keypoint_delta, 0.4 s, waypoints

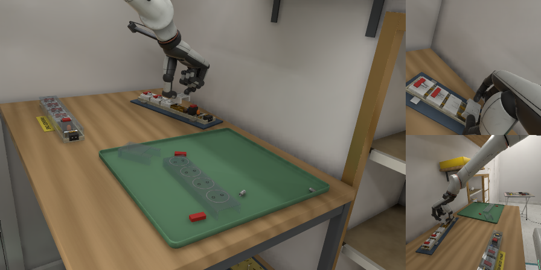R -46 307 1036, -1 100 2, 67 -1 75, 21, tips 24 37 155, 24 95 157, 9 64 89, -15 61 80, -32 59 72. Camera 365, 3 38 92, 100 -8 0

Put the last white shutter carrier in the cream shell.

R503511499510499515488499492t501514495i503486495m500500501r500500500l501500500
